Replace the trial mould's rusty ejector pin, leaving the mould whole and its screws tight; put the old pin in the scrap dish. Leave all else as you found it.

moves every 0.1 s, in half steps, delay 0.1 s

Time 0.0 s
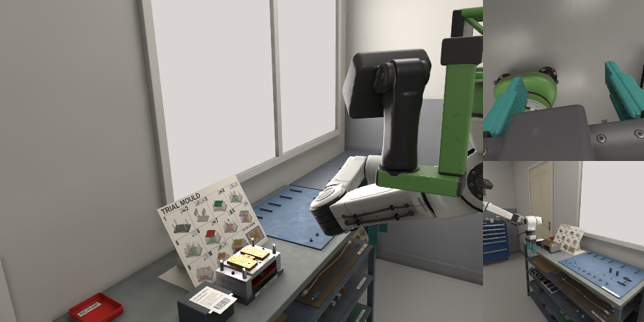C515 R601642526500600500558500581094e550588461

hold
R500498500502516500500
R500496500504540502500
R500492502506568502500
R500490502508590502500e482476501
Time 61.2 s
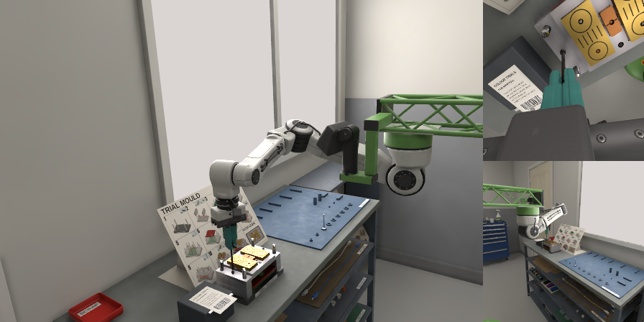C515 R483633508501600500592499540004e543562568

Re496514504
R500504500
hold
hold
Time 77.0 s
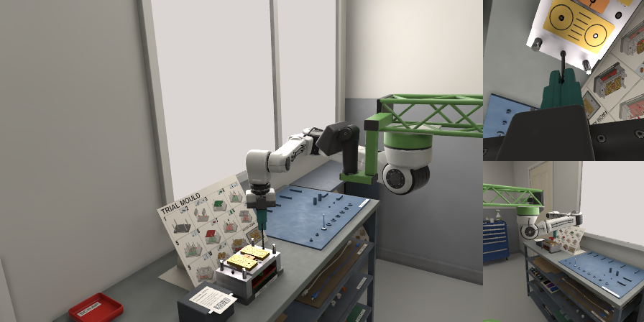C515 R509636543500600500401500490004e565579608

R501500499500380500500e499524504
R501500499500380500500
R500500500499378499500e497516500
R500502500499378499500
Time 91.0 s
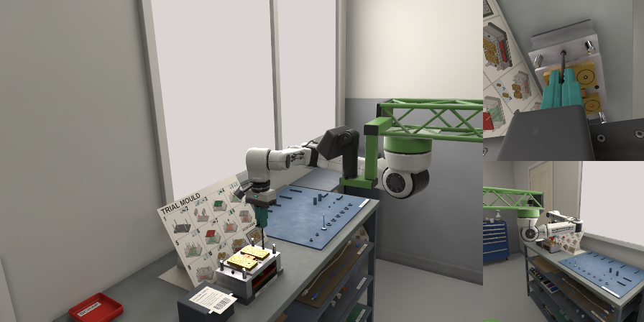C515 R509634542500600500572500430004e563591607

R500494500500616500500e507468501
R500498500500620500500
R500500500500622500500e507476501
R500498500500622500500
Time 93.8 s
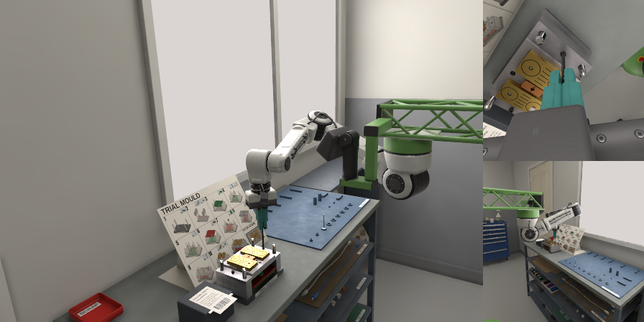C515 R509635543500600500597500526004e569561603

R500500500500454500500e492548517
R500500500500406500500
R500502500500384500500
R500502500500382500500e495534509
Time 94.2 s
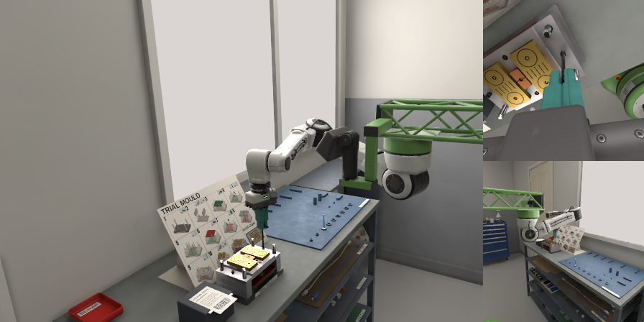C515 R509635543500600500577500564004e567569605

R500500500500380500500
R500500500500380500500e494530506
R500500500500382500500
R500500500500384500500e497516503
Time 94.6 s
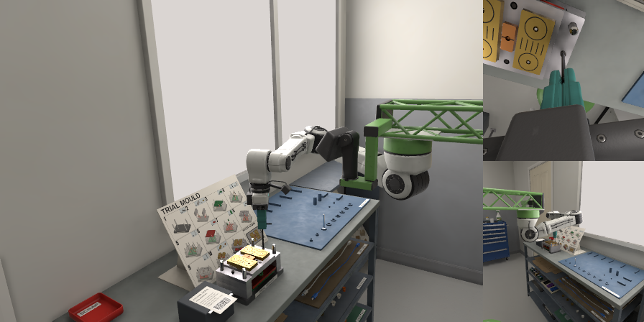C515 R509635543500600500501500600004e566576607

R500500500500384500500e499508501
R500502500500382500500
R500502500500380500500e496522502
R500500497500380500500
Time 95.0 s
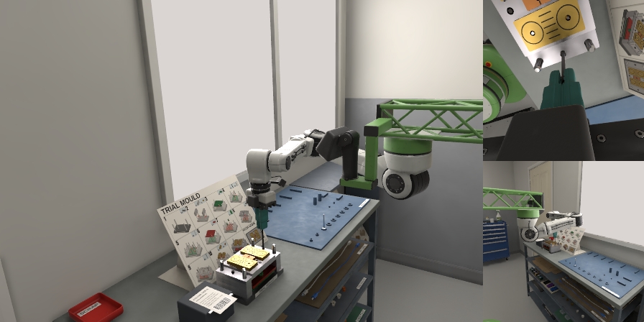C515 R509635543500600500425500566004e566580608

R501500499500380500500
R501500499500380500500e496522502
R500502500500380500500
R500502500500380500500
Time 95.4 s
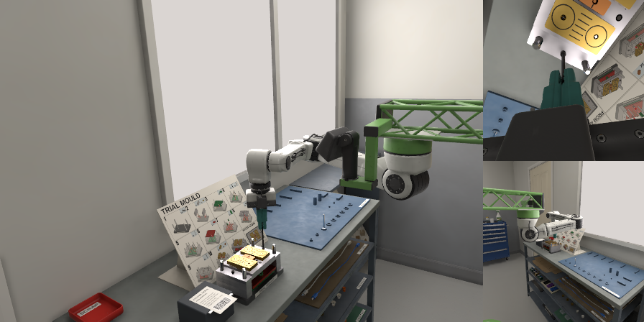C515 R509635543500600500401500485004e565585608

R500502500500380500500e496520499
R500502500500380500500
R500502500500382500500
R500502500500384500500e496520499
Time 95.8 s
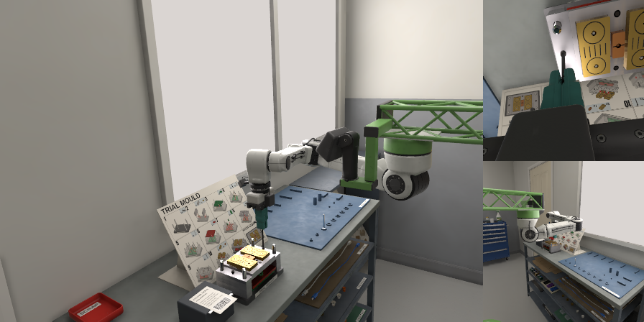C515 R509635543500600500448500415004e564589608

R501502499500420500500
R501502499500466500500
hold
hold
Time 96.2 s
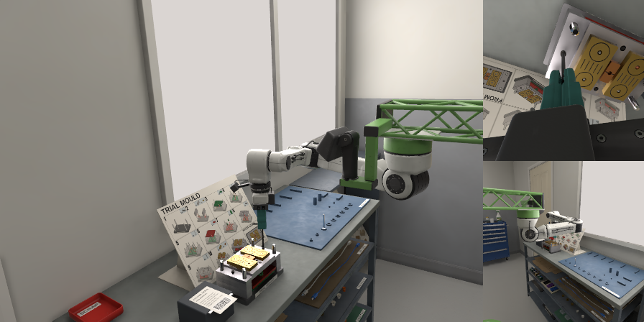C515 R509635543500600500492500400004e563592608

R500492500499508499500e500482497
R500480500500518500500e506460500
R503468503500540500500e511446503
R507466510500564500500e516448504
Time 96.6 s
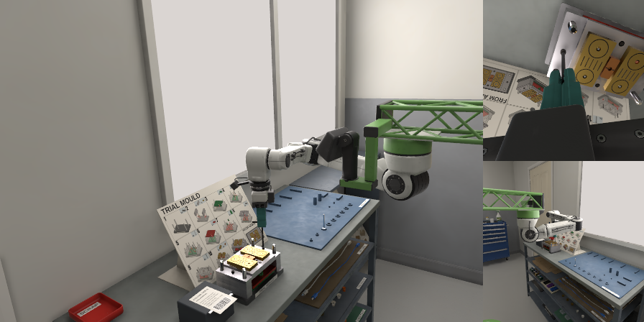C515 R509632543500600500483500401004e564588607

R515470531500588500500e533454518
R528476554500602500500e553462534
R543486574500608500500e572470546
R549496588500610500500e588472550
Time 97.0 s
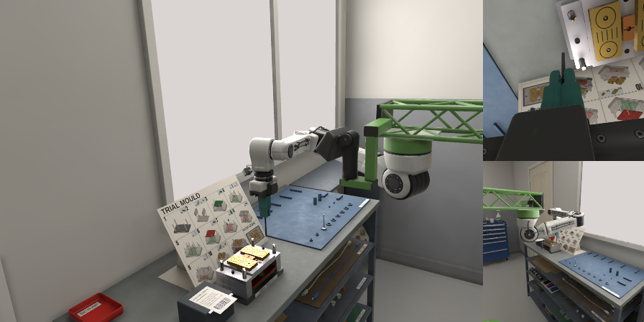C515 R513627551500600500427500432004e571578611

R552498593500612500500e598472548
R553498595500612500500e596486544
R553500595500610500500e592496537
R553500595499610499500e596488530
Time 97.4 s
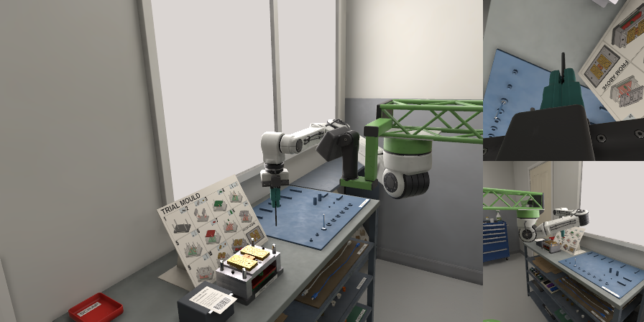C515 R524627570500600500400500507004e590573621

R552498593499610499500e594478520
R552498593501610499500e597474514
R552500593501610499500e592474507
R553500595500610500500e588474500
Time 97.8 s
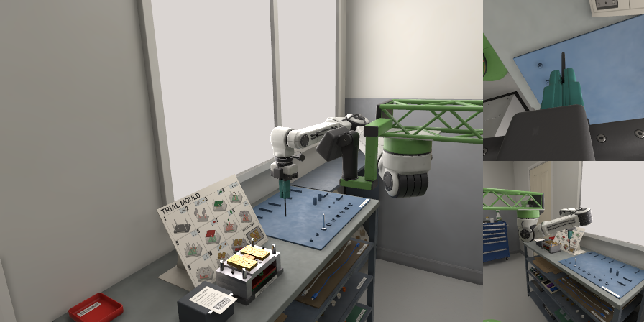C515 R535627590500600500436500577004e611570627

R553498595500610500500e585488501
R553498595500610500500
R552500593501610499500e571510501
R552500593501610499500e565516501
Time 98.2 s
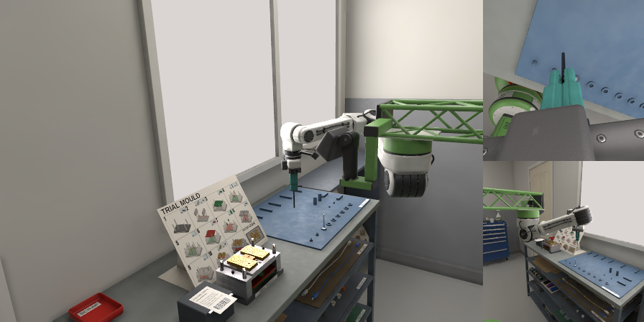C515 R547627610500600499512501599004e629567627

R552500593500610500500e561504494
R552500593500610500500e556486487
R552500593501610499500e548490487
R553500595501608499500e542514496
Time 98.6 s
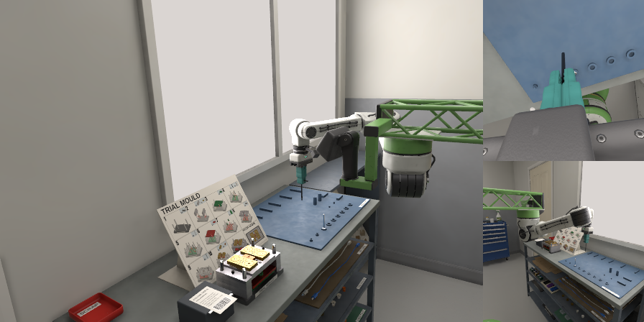C515 R557627630500600499580500560004e642568626

R553504595503604500500
R553508595504594501500
R557512603511558500500
R560514612517522500500e527510495
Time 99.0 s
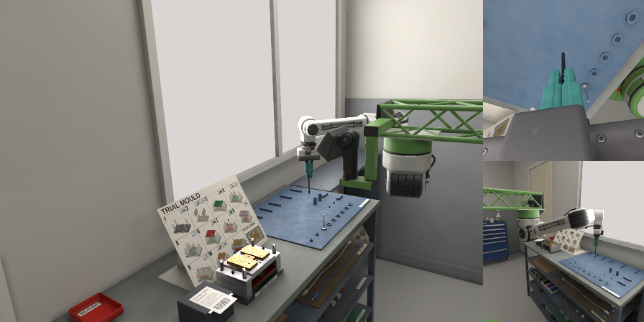C515 R569628651500600501600500493004e650569624

R562518614521502498500e525514496
R561520613523498497500e524520498
R555522605521498498500e520522499
R548522592518498498500e513520501
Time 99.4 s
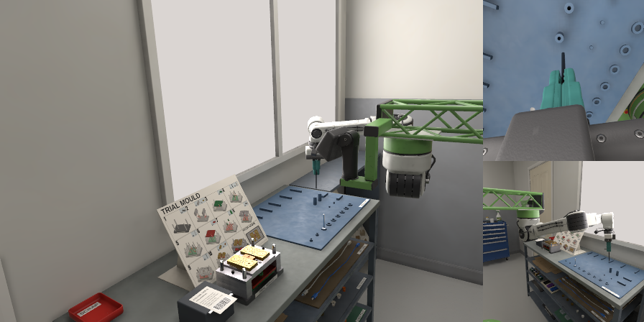C515 R582632675502599515599500489004e655573624

R533526561513498498500e509520503
R515532531507498498500e504522504
R505522510e504514501
Re500502500
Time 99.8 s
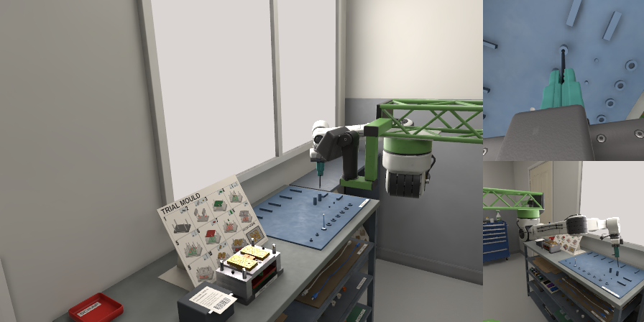C515 R588638686503597522599500489004e657577624

hold
R499500499
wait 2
R499500499
R496502499499500501500
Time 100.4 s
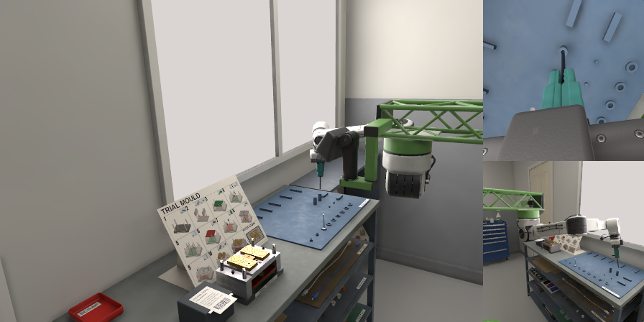C515 R588639686503597523599500489004e658578624

R496504499
R499508499497500500500
R501510499
R500512500
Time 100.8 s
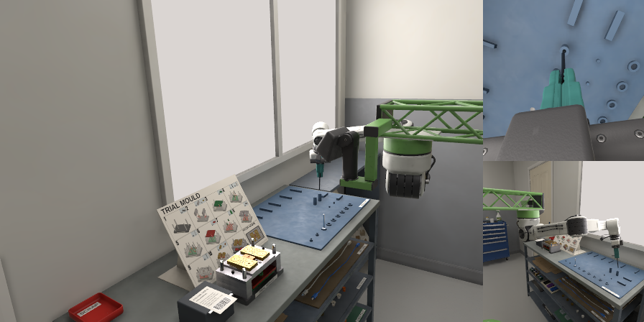C515 R587640686502598521599500489004e657578625

R500512500
R500512500
R500510500
R500508500
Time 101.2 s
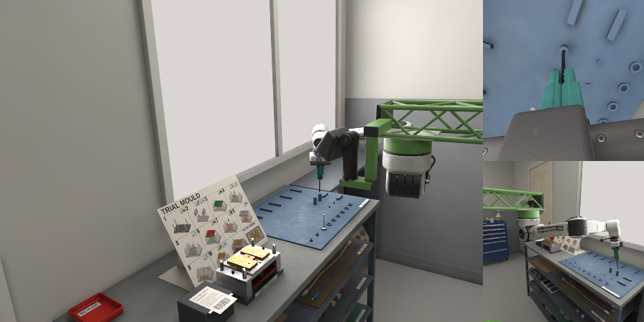C515 R587642686503598521599500489004e657580625

R501508499
hold
R500502497
R498502496
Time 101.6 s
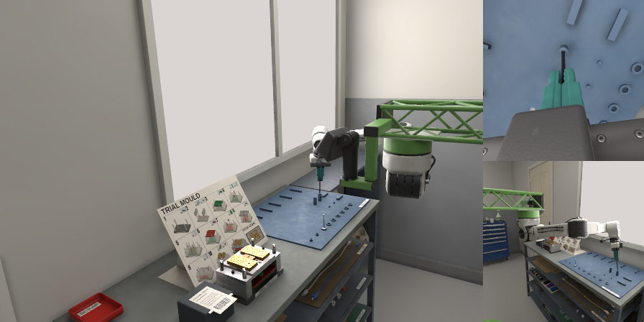C515 R587644686502598521599500489004e657581625

R500502500497500500500
R502502504493500502500
R502500507490500502500
R502502507487500502500
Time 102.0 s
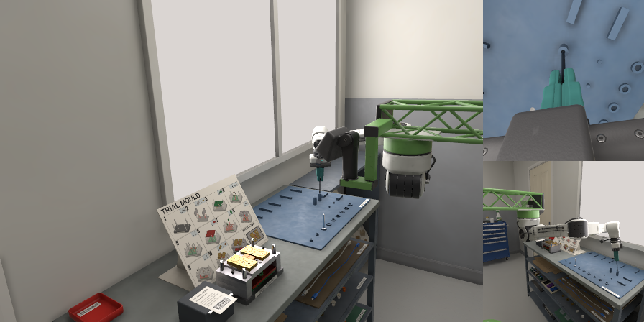C515 R587644686502598519599500489004e657582626

R500504508487500502500
R500506508489500500500
R500506508490500502500
R502508507490500502500
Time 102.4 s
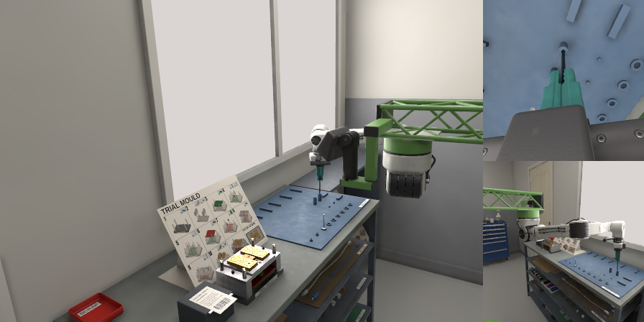C515 R587644687501600510599500489004e653583627

R500510508490500502500
R500514508492500500500
R502518507492500500500
R499500499503500500500
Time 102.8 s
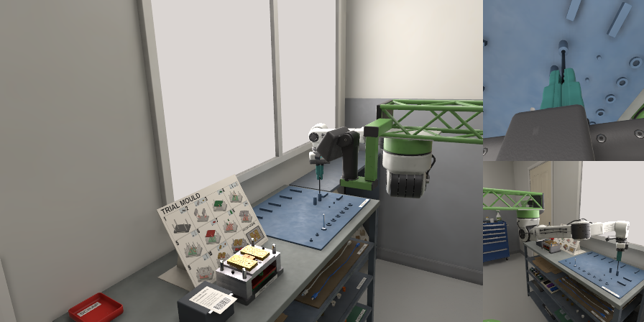C515 R588644689500600502599500489004e650584628

hold
hold
hold
hold
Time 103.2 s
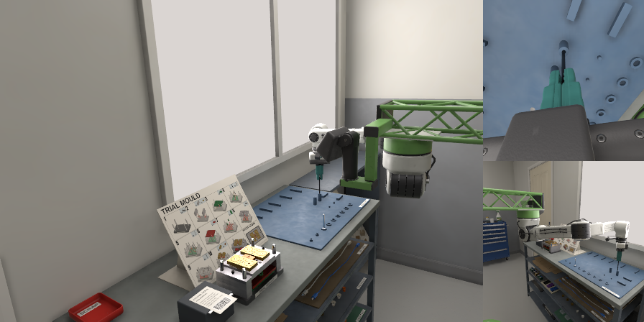C515 R587644689500600503599500489004e650584628

hold
R500496494508500500500e514484497
R500492489518500498500
R500490489521500498500
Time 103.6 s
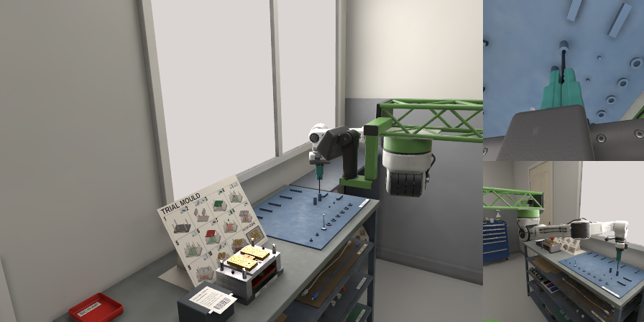C515 R587643688501600507599500489004e651583628

R498494490518500498500
R500492494513500498500
hold
hold
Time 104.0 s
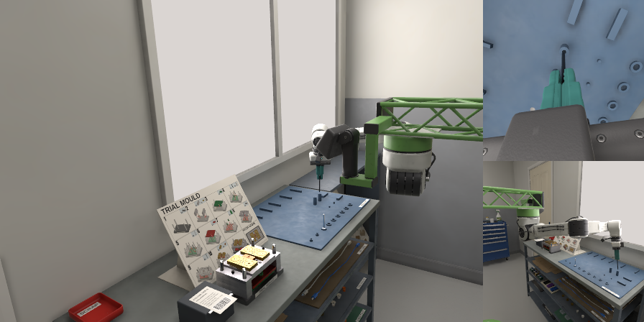C515 R587642686502598518599500489004e656580626

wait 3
R501498501
hold
hold
R500500500
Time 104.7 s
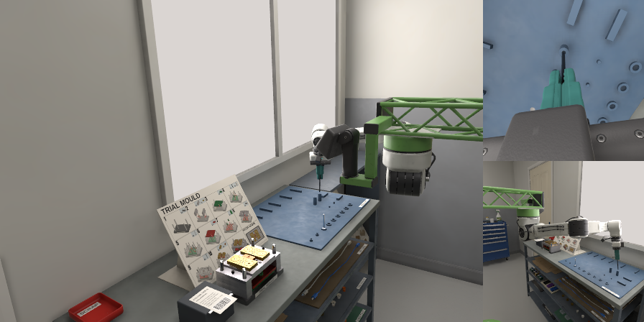C515 R587642687502598518599500489004e656580626

hold
R500498500
R500488500e499488501
R500478500e500484500
R500474500e499482499
R500480500
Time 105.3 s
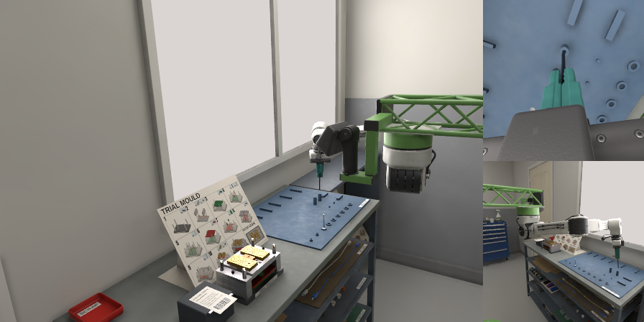C515 R587639687502598518599500489004e656578626

R500484500
hold
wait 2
R501502499
R501506499504500501500
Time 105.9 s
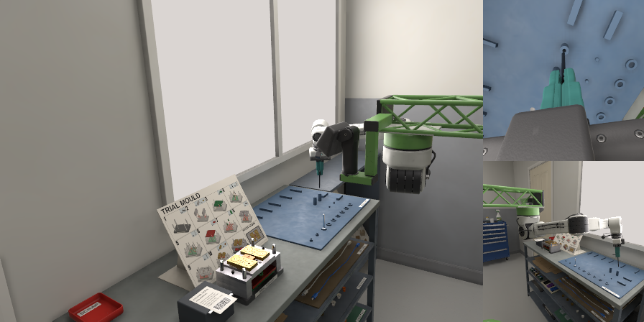C515 R587637687502598518599500489004e656577626

R500508497
R500510497503500500500
R501512499
R501512499
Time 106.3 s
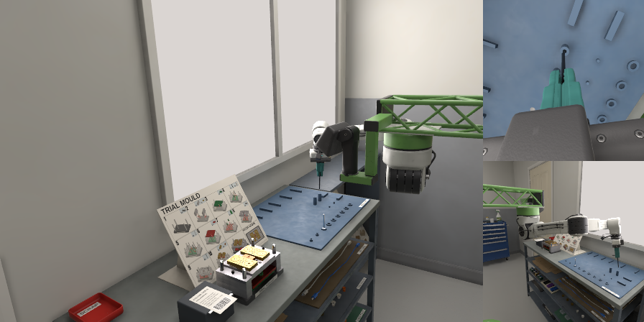C515 R587639686502598520599500489004e657577625

R500510500
R499510501
R500512500
R500510500
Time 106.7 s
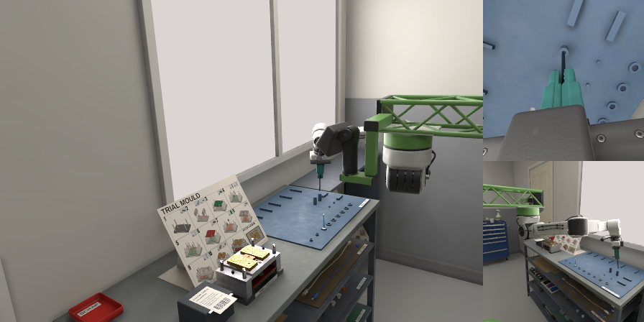C515 R587641686502598520599500489004e657579626

R500510500
R500506497
R500504497
R500502497
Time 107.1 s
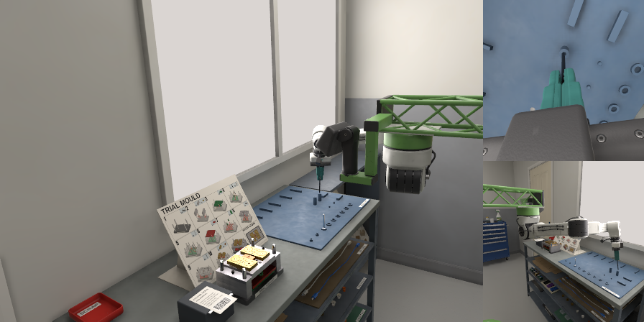C515 R587644686502598521599500489004e657580626

R500502497
R500500500497500500500
R502500504492500500500
R502502507487500502500
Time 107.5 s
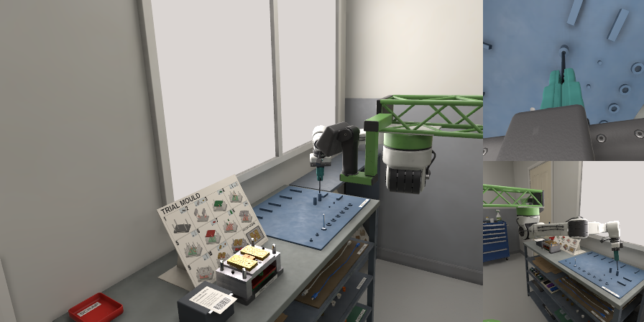C515 R587644686502598520599500489004e657581626

R502502510487500502500
R500500508487500502500
R499500507489500500500
R502502507490500502500
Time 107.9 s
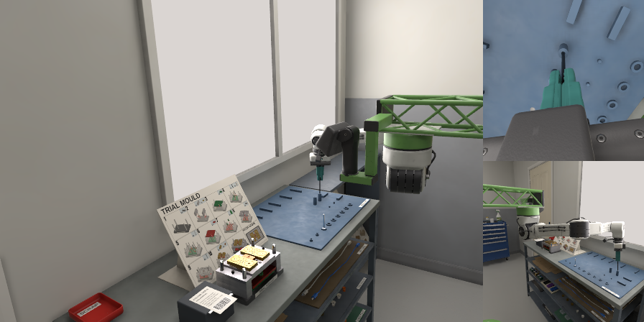C515 R588644688501599511599500489004e654582627

R502504507490500502500e485500505
R502504507490500502500
R500504508492500500500
R502508507492500500500
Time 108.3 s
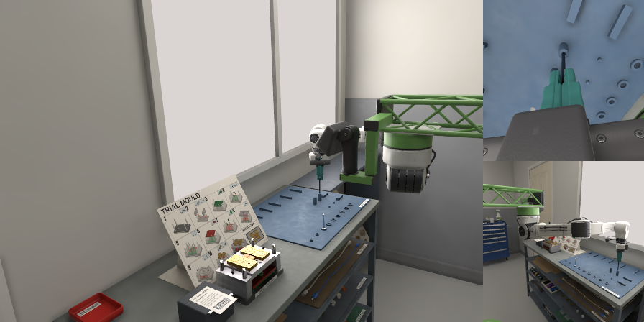C515 R588645689500600503599500489004e650583628

R502508504494500500500
R501510501497500500500
R500510500
R500512500
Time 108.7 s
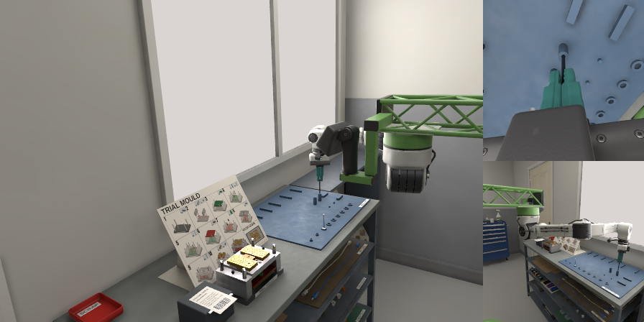C515 R588647690500600499599500489004e648584629

R500510500
R500510500
R500510500
R500512500
